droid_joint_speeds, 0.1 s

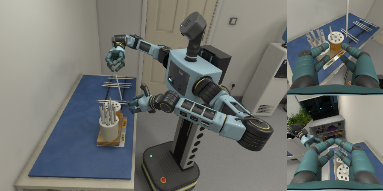R joints 94 65 -71 122 113 -33 91, 472 -49 392, 41 87 -26, 87 -46 -17, 0, tips 18 -7 131, 19 7 130, -19 10 131, -19 -10 132. L joints 128 80 -119 135 -66 35 -107, 423 106 263, 38 -76 -53, -89 -45 0, 27, tips 19 21 131, 19 -22 131, -19 -22 131, -19 22 131. Torso joints 683. Base. Camera 668 727 795, -35 -73 -58, -92 39 7

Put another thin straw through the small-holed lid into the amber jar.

[0.05, -0.11, -0.21, -0.03, 0.04, 0.29, -0.33, 1.00, 0.000, 0.000, 0.000, 0.000, 0.000, 0.000, 0.000, 0.000, 0.000, 0.000, 0.000, 0.000, 0.02, 0.00, 0.02, 0.00, 0.01, 0.02, 0.02, 0.76, 0.000, 0.000, 0.000, 0.000, 0.000, 0.000, 0.000, 0.000, 0.000, 0.000, 0.000, 0.000, -0.010, 0.000, 0.000, 0.00]
